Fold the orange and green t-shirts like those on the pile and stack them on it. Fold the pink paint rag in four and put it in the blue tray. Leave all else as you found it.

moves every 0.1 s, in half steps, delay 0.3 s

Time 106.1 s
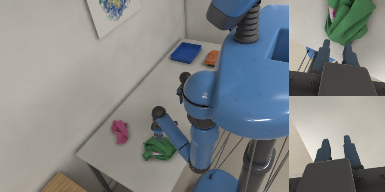C544 R525782505493600504417492555028e592745458 L481783439492600503524499597028e528745373

L483508507498532500500
L485508507500532500500
L487508507500534500500
L485508507498534500500
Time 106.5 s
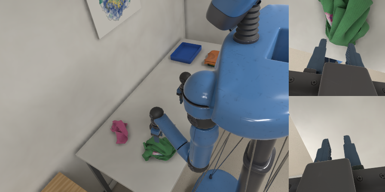C544 R525782505493600504417492555028e592745458 L477785440493600503548501588047e526744375

L485508507498534500500
L485508507498532500500
L486508505498532500500
L485508507498534500500
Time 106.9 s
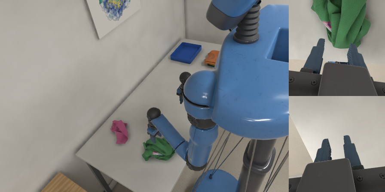C544 R525782505493600504417492555028e592745458 L474787442494600504569501573047e524744377

L485508507498534500500
L486508505498532500500
L486508505500532500500
L485508507500532500500
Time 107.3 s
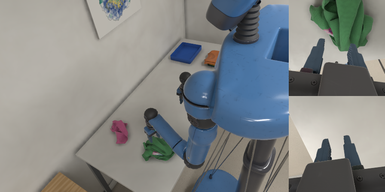C544 R525782505493600504417492555028e592745458 L471789443496600504585502552047e522744380

L485510507498534500500
L485508507498534500500
L486508505498532500500
L486508505498532500500
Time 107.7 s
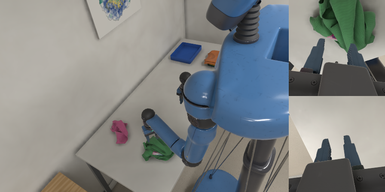C544 R525782505493600504417492555028e592745458 L467791445497600504596502529047e520743382

L485508507498532500500
L485508507500534500500
L485508507500534500500
L486508505498532500500
